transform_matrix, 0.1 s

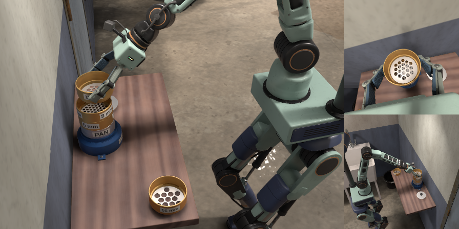R 627 -55 1069, 72 -4 -70, -5 -100 0, 103. Camera 628 863 1748, -18 -72 -67, -97 25 0
matrix: 0.694 -0.054 0.718 0.627 -0.039 -0.999 -0.037 -0.055 0.719 -0.003 -0.695 1.069; gripper: 0.103

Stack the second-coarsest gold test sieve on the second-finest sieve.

matrix: 0.692 -0.055 0.720 0.638 -0.040 -0.998 -0.038 -0.048 0.721 -0.003 -0.693 1.063; gripper: 0.093
